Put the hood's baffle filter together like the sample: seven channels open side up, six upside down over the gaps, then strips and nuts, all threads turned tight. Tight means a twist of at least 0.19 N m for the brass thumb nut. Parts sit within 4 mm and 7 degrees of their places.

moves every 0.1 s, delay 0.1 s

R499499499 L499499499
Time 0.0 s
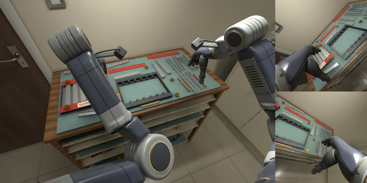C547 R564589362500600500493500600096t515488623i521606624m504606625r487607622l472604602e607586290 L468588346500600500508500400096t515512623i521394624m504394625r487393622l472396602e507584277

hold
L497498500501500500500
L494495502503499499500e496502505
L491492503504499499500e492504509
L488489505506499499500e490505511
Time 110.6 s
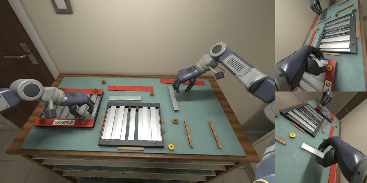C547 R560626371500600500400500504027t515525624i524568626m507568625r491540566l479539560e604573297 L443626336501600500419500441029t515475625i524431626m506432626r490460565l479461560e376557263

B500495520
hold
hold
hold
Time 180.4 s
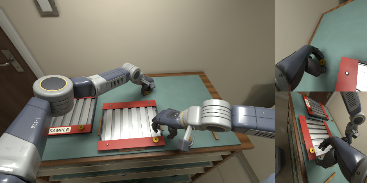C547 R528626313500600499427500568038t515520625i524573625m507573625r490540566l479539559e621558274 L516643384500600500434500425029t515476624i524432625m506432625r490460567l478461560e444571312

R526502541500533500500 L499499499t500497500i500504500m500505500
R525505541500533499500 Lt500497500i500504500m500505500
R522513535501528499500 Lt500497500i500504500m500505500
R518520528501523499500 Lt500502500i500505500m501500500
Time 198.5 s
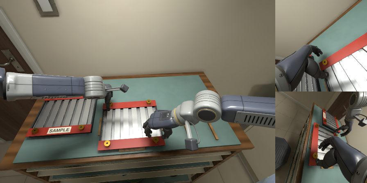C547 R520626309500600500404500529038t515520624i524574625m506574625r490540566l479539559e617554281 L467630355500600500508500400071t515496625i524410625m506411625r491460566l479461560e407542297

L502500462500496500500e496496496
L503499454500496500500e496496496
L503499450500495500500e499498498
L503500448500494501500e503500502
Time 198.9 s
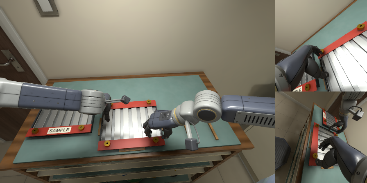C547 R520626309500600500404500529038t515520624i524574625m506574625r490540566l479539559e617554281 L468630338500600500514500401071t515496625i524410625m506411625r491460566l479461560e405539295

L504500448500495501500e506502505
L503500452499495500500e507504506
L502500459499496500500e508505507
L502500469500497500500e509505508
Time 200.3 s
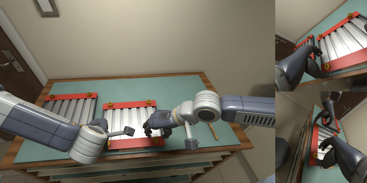C547 R520626309500600500404500529038t515520624i524574625m506574625r490540566l479539559e617554282 L470630310500600500524500403071t515497625i523408626m506415625r491460566l479461560e410542299

Lt500511498i494491498m501529460
Li498495498m500511471
Li499499499m501503487
Lm500500494
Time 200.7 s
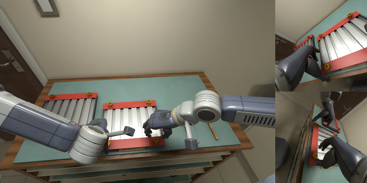C547 R520626309500600500404500529038t515520624i524574625m506574625r490540566l479539559e617554282 L470630310500600500524500403070t515511623i516395624m506456580r490460566l479461560e410542299

hold
hold
Rt500495501i499506501m499494497
Rt500484502i496518502m499482484
Rt501475500i495523500m499472466
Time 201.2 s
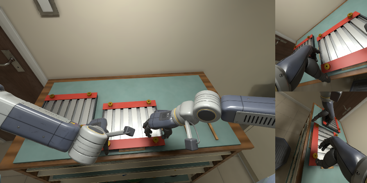C547 R520626309500600500404500529039t515519624i524575626m506572624r490540566l479539559e617554282 L470630310500600500524500403069t515512623i516399625m506456574r491460566l479461560e410542299

Rt501475498i495524497m500478461
Rt501483497i495515497m501491469
Rt500492498m501498487
Rm501500494
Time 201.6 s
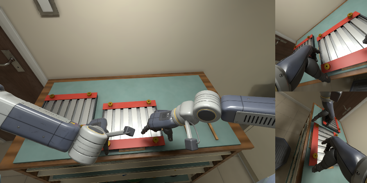C547 R520626309500600500404500529068t515491624i517604624m506543581r490540566l479539559e617554282 L470630310500600500524500403069t515512623i516399625m506456574r491460566l479461560e410542299

Rm500500497
hold
Rt500502501i500497501 Lt500498501i499500500
R500500499500498500500t500514502i500485502 L500500499t500486501i499508500
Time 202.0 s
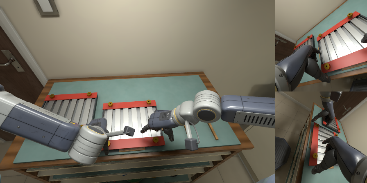C547 R520626309500600500404500529071t515488623i516606624m506543575r490540566l479539559e617554282 L470630310500600500524500403069t515512623i516399625m506456574r491460566l479461560e410542299

R499500499500495500500t500511502i499487502 L500501499t501485500i500511500
R499499498500488500500t500507502i499494502m500500499r500500499 L500501499t501492500i500507499
R498499497500480500500t500498500i500498500r500500501 Lt500495500i500504500m500500499r500500499l500500499
R497500497500472500500t500504499i500499499 L500505499t500498500i500501499m501500500r499500500l501500500
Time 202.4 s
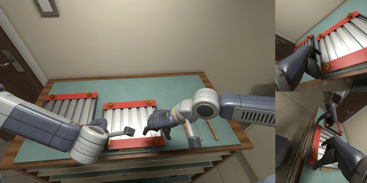C547 R520626309500600500401500516054t515499626i515594627m506543574r490540566l479539559e617556282 L470630310500600500524500403050t516498624i515410625m506456574r491460566l479461560e410542300

R497500497500466500500i500498498e490521517 L500513499t500494501i500505501
R497499497500464500500t500505498i500499499m500500501 L500516499t500500499i500500499r500500501
R496499497500464500500t500501499i500498499 L500514499t499501499
R497503497500469500500t500501500i500496499r500500499e480513523 L499509498
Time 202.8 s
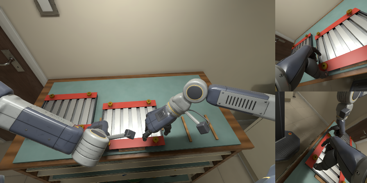C547 R519625308500600500406500467048t515504624i515591625m506543574r490540567l479539559e613564288 L470635310500600500524500403045t515494624i515412625m507456574r490460566l479461560e411546301

R498508497500476500500t499500499i500499499 Lt500501500
R499515497500484500500e488509512 L500500499
R499523498500492500500e492511507
R500523499501497500500t501500500e495511503
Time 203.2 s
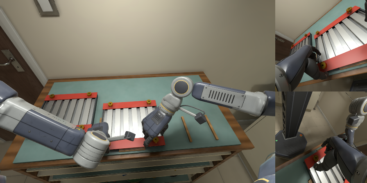C547 R518631307500600499421500438047t515504623i515589624m506543575r490540566l479539559e607570296 L470637310500600500524500403048t515496624i515411624m507456574r490460566l479461560e412548302

R500517499t501500500e497509501
R500509499500500500500e498504501
Re498502501
hold
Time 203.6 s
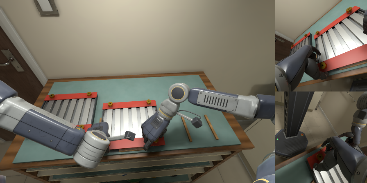C547 R518637307500600500422500437047t516504623i515589624m506543575r490540566l479539559e605573297 L470637310500600500524500403048t515496624i515411624m507456574r490460566l479461560e412548302

hold
R499500499
R496500496 L497500503
R493500492 L494500508e494493495
R493499489 L492500509
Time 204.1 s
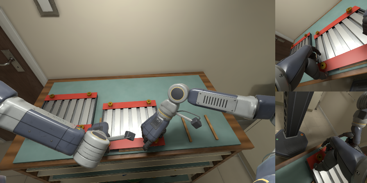C547 R517637307500600500422499437047t516504623i515589624m506543575r490540566l479539559e605573297 L470637310500600500524500403048t515496624i515411624m507456574r490460566l479461560e411548302

R495499487 L492500508
R495500487t498501500 L492500508501500499500t498499500
R494500487500500500500 L492499510t498497500
R490499489t497505500 L494499512t498494500
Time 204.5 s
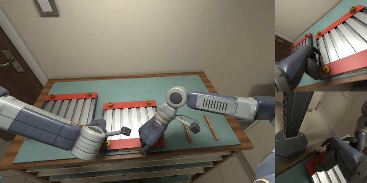C547 R515637302500600500422500437051t516500623i515589624m506543575r490540566l479539559e604574297 L467638314500600499524499403051t514500624i515411624m507456574r490460566l479461560e407546299

R486499494t497506500 L498499514
R485499500t494506500 L505500512t503494500
R487499505t493505500e489499510 L510500509500499500500t505495500e510500507
R490499510t489505500e490498509 L513500503e513501509
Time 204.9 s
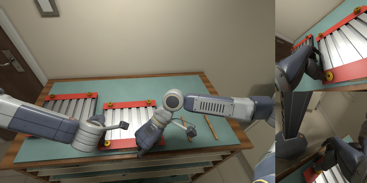C546 R511637300501600499422500438049t523502624i515589624m506543575r490540566l479539559e602574300 L466638319500600500524500403047t508496623i515411624m507456574r490460566l479461560e406545298

R495500513t488501499 L514500499t508500500
R501501514t491496499 L513500493t509504500
R506500511t494493499 L511500488t508507500
R510499506t501495500 L507500484t507511501
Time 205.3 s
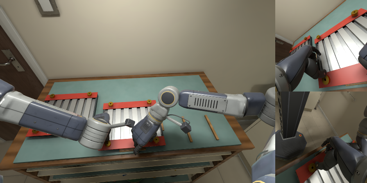C547 R509637304500600500422500437042t511509623i515589624m506543575r490540566l479539559e600574302 L471637320500600500524500403037t512485623i515411624m507456574r490460566l479461560e411545300

R511499502t504497500 L502501482t504514500
R510499497t505499500 L496501484t502515499
R509499494 L491500489t497511499
R507499491t506500501 L488500495t496504500e492494494
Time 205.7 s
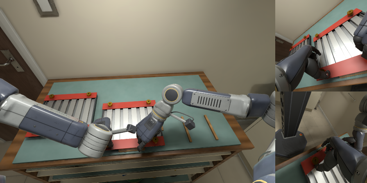C547 R513637306500600500422500437047t510504623i515589624m506543575r490540566l479539559e602574299 L471637314500600500525500403049t522497623i515411624m507456574r490460566l479461560e411547301

R504499487 L488500499t495497501
R500499485t507502501e502496499 L491499504t496494501
R496500485t507504500 L492499508t497493501
R491500489t505506500 L494499512t498492500
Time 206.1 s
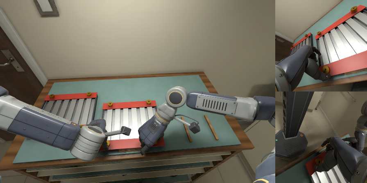C547 R515637302500600500422500437051t514500624i515589624m506543575r490540566l479539559e604573297 L467637314500600499524499403054t518503623i515411624m507456574r490460566l479461560e408545299

R487500494t503506500 L497500515t500491500
R486500501t502505500 L504500515t501489500
R488500506t499503500 L510499513t503491500
R492500509t494502500 L514499506t505494500
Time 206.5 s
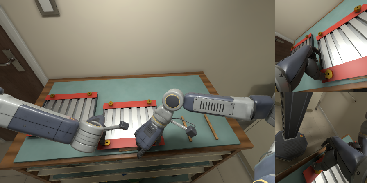C546 R511637300500600500422500437046t525505623i515589624m506543575r490540566l479539559e603574301 L466638319500600500524500403048t509496623i515411624m507456574r490460566l479461560e407544299

R496500511t492499500 L515499500t507497500e513503509
R501501512t491495500 L514500493t507501500e513503509
R506501513t491490500 L511501489t505506500e511503508
R511501511t492486500 L507501486t503510500e506505505
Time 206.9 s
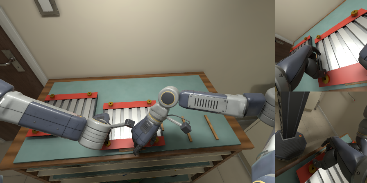C547 R509637303500600499422500438036t523515623i515589624m506543575r490540566l479539559e600574302 L470637320500600500524500403035t512484623i515411624m507456574r490460566l479461560e411545301

R514501506t491484499 L503501484t500513500e502504503
R514501499t493486498 L498501484t496516501
R511500493t497492499 L492502484t494520500
R506499489t504501501 L487502487t491522499
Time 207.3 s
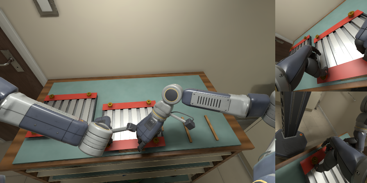C547 R513638306500600500422500437050t510501622i515589624m506543575r490540566l479539559e602574298 L471637315501600500525500403034t522482623i515411624m507456574r490460566l479461560e412546301

R502498487t506505501 L484502493t487520498
R497499488t505505501e502498499 L485501502t487511498
R494500489t500505500e497497503 L490500509t494501500
R491500491t499506500 L496500511t502493502
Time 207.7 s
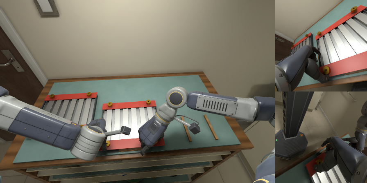C547 R515637302500600500422500437052t515499623i515589624m506543575r490540566l479539559e605574297 L466637314500600500525500403057t513506621i515411624m507456574r490460566l479461560e408545299

R488500494t498507500 L500500510t503490502
R485499499t498507500 L505499510t505489502e505498503
R486499504 L509499509t508491501e509500506
R489500510t494505500 L513500505t509494501e511503508
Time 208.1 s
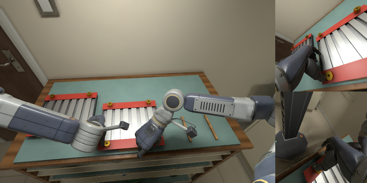C546 R512637300501600500422500438048t523503624i515589624m506543575r490540566l479539559e602574300 L466638319500600500524500403050t507499623i515411624m507456574r490460566l479461560e407544299

R494500513t491502500 L515501499t510497500e511506509
R501500514t490497500 L514500493t509502500e513505509
R506501513t491492500 L511500489t507506500e510505507
R510501509t490489499 L507501486t504509500
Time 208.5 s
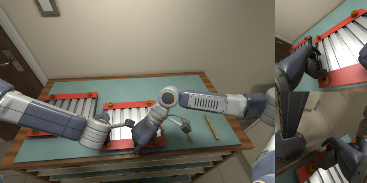C547 R509637304500600500422500438036t518515623i515589624m506543575r490540566l479539559e600574302 L471637320500600500524500403038t515487623i515411624m507456574r490460566l479461560e412545301

R512500504t492488499 L502501484t502511500
R512499498t496492499 L497500485t500512500
R510499494t504498500 L491500488t499510499
R506500491t507501501e506497495 L488500493t497507499
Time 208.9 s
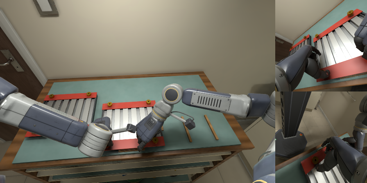C547 R513637306500600500422500437049t507502623i515589624m506543575r490540566l479539559e602574299 L471637315500600500525500403046t522495623i515411624m507456574r490460566l479461560e412546301

R503500489t506502501 L488500499t496503500
R499499488t504503501 L489500504t494499500
R495500487t504505500 L491500508t494496500e493493494
R490500489t503506500 L494499512t491493500
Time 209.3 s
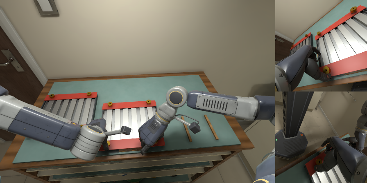C547 R515637303500600500422500437051t512500623i515589624m506543575r490540566l479539559e605573297 L467637314500600500525499403056t521505623i515411624m507456574r490460566l479461560e408545299

R486500493t501508500 L498499514
R485500499t499507500 L503499515t499489501
R486500505t496506500 L508500512t503489501
R490500510 L513500506t506490501
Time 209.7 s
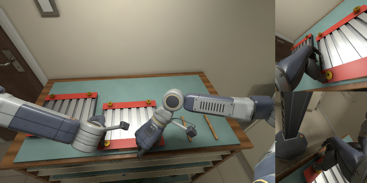C546 R511637300501600500422500437048t523503624i515589624m506543575r490540566l479539559e602574300 L466638319500600500524500403051t506499622i515411624m507456574r490460566l479461560e407544299

R494500512t489502500 L515499500t506493500
R498500509t489496499 L511500497t506498500
Rt490491499 L506500497t504503500
Rt492489499 Lt503505501
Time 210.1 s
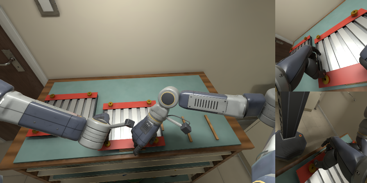C547 R509637303500600500422500438037t518514623i515589624m506543575r490540566l479539559e600575302 L470637320500600500524500403037t509486622i515411624m507456574r490460566l479461560e411545300

R501500500t494489499 Lt502507501
Lt502508501
R502500503t500492500 L504500495t502510500
R504500506t503496500 L507500491t501511500e509500505
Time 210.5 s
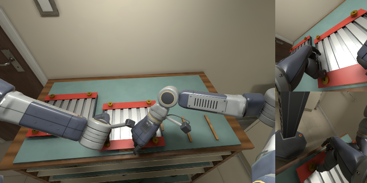C547 R509637303500600500422500437047t508504622i515589624m506543575r490540566l479539559e600575302 L470637320500600500525500403039t511487623i515411624m507456574r490460566l479461560e411545300

R507500507t505500501 L507500487t500512500
R510499504t505503501e506497496 L503501483t499514499
R511499499 L497501483t496515499
R510499495 L491501486t494513498
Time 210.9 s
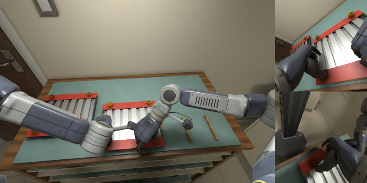C547 R511637306500600500422500437049t513502623i515589624m506543575r490540566l479539559e601574300 L472637316501600500525500403041t517490624i515411624m507456574r490460566l479461560e413545301

R507499492t499502500 L488500491
R504500489 L487500497t495501499
R500500488 L489500502t500496501
R497500487t503503500 L491500506t501495501
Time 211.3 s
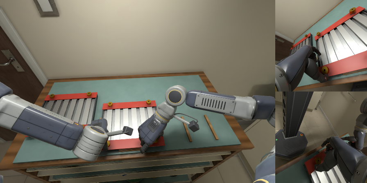C547 R515637304500600500422500437049t510502623i515589624m506543575r490540566l479539559e604574297 L468637314500600500525500403055t512503622i515411624m507456574r490460566l479461560e410545300

R492499487t504505500 L495499509t502494501
R487499489t503507500e492499508 L498499511t503493501e501495499
R485499495t500509500 L503499512t505493501
R485500503t499507500 L508500511t507494500
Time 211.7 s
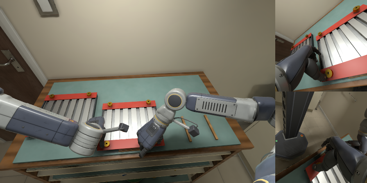C547 R513637300500600500422500437050t520501624i515589624m506543575r490540566l479539559e603574299 L465638317500600500524500403050t508499623i515411624m507456574r490460566l479461560e407543298

R488500508 L512500507t508495500
R492500512 L515500501t509498500
R498500513t492498500 L514500495t507502500
R504500513t491493500 L512500490t505505500
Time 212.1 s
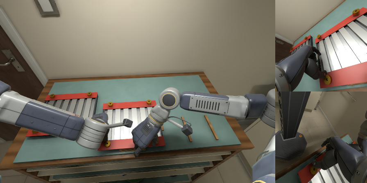C547 R509637302500600499422500438038t525513623i515589624m506543575r490540566l479539559e600574302 L469637320500600500524500403040t512488623i515411624m507456574r490460566l479461560e410544300

R508501511t492488500 L508500487t502508501
R512502508t491485499 L504501485t500510501
R514501502t494484499e508498494 L499501485t497512500e502501501
R513500496t497488498e509497493 L494501486t496512499e498498498
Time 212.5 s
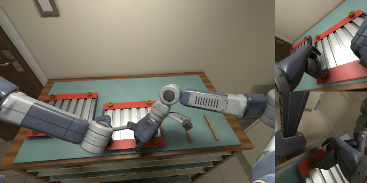C547 R511637306500600500422500437041t512510623i515589624m506543575r490540566l479539559e601575300 L472637317501600500525500403039t520488624i515411624m507456574r490460566l479461560e413546301

R508499492t503496500 L490500490t495511499
R504499490t505502501 L486500495t493506499
R500499489t505505501 L486500501t493501500
R496500489t501505501 L489500507t493496500
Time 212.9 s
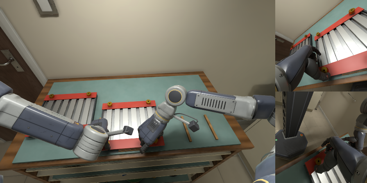C547 R515637304500600500422500437051t512500623i515589624m506543575r490540566l479539559e604574298 L468637314500600500525500403054t519502622i515411624m507456574r490460566l479461560e410545300

R492500489 L494500511t496494500
R488500491t499506500 L498499513t496493500
R486500496t499507500 L503499512t500492500e504497502
R485500503t495508500 L507499510t503492500e508499505
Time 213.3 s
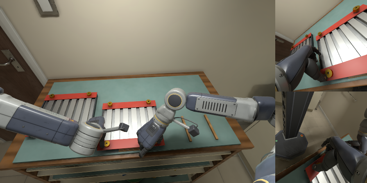C546 R513637300501600500422500437051t519500624i515589624m506543575r490540566l479539559e603574299 L465637317500600500524500403051t508500622i515411624m507456574r490460566l479461560e406543298

R488500508 L511500506t505493501e509502507
R491500512t488506500 L514500501e512504509
R497500514t486500500 L513500496t506500501
R503500514t488494499 L512500492
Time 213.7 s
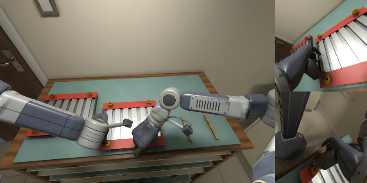C547 R509637302500600499422500438038t522513624i515589624m506543575r490540566l479539559e600575302 L469637320500600500524500403040t505488622i515411624m507456574r490460566l479461560e410543300

R508501510t493491499 L509501487t506507500
R511500505t497491499 L506500484t505510500
R512499499t503495500e507496495 L502501483t505515501
R511499495t504498501 L497501483t504520501
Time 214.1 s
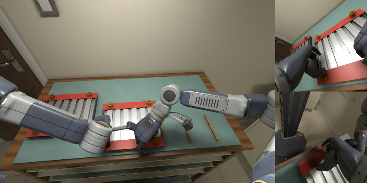C547 R511637306500600500422500437045t510506623i515589624m506543575r490540566l479539559e601575300 L471637317500600501525501403030t510479622i515411624m507456574r490460566l479461560e413545301

R508499492t504500501 L493502485t503524501
R506499488t502501500 L491503488t499529500
R501499486t502502500 L490503492t495533499e494495495
R497499485t503503500 L491503495t494534499e494495495
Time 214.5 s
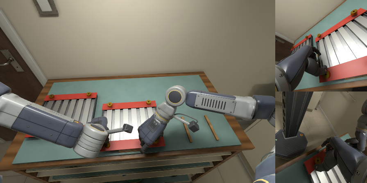C547 R515637303500600500422500437049t512502623i515589624m506543575r490540566l479539559e604574296 L468636315500600501525501403027t521476622i515411624m507456574r490460566l479461560e409544299

R492499486t505504500 L493504498t491533498e494500496
R487499488t505506500 L497504500t488530496e498501499
R484498491t505509500 L502504501t490530494
R483498495t503513500 L507503500t492523495
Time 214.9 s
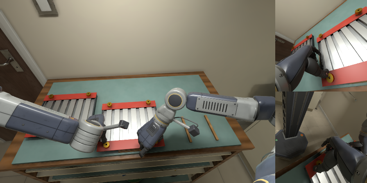C547 R513637300501600501422501437056t515495623i515589624m506543575r490540566l479539559e603573297 L465636318500600500526500403042t517491623i515411624m507456574r490460566l479461560e407542296

R483498498t503516500 L511501497t497517496
R485498501t499519500 L513501493t502512497
R488498503t495522499 L513500490t504509498
R493498504t490524499 L512500486
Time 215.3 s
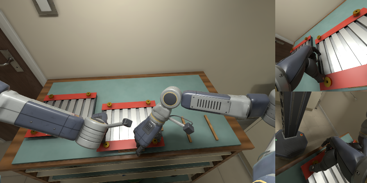C547 R511637303502600500422501437059t529492623i515589624m506543575r490540566l479539559e600574300 L468637320499600500525501403048t501496620i515411624m507456574r490460566l479461560e409543298

R497498504t486524499 L509501483t509513499
R500498502t484522498e501500500 L504502480t507517499e508504506
R501498499t485518498 L499503479t507521499e504502503
R503498496 L495504480t509525499
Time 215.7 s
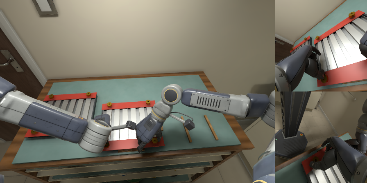C547 R513637305501600500422501438047t530504623i515589624m506543575r490540566l479539559e601574299 L470636318499600501525501403034t506483620i515411624m507456574r490460566l479461560e411544300

R502498492t489512498 L492504483t508524500
R500498488t492511498 L490505486t507527500
R496498486t496509498 L490505490t505526500
R492498484t496508498 L491505495t500528500
